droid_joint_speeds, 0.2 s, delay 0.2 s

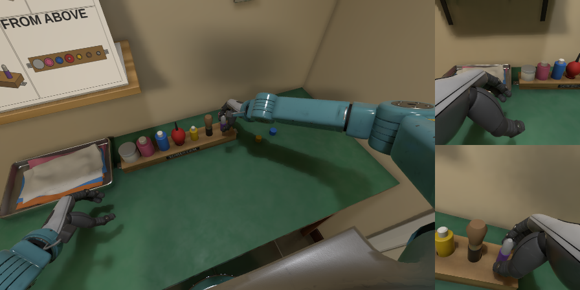R joints 61 45 -79 85 32 -35 84, 604 -220 827, 15 40 -91, 97 -25 5, 35, tips 14 22 125, 22 72 126, 4 72 125. L joints 1 50 -31 132 6 -52 95, 408 179 862, 23 -57 -79, -93 -38 0, 52, tips 15 -14 124, 21 -81 126, 4 -80 125. Torso joints 317. Base. Head -20 53. Camera 135 -26 1364, 57 -21 -80, -34 -94 0

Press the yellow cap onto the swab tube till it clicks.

[0.05, 0.12, 0.01, 0.13, 0.09, -0.04, -0.05, 0.63, 0.000, 0.000, 0.000, 0.000, 0.000, 0.000, 0.000, 0.000, 0.000, 0.00, 0.00, 0.00, 0.00, 0.00, 0.00, 0.00, 0.46, 0.000, 0.000, 0.000, 0.000, 0.000, 0.000, 0.000, 0.000, 0.000, 0.000, 0.000, 0.000, 0.00, 0.00, 0.00]
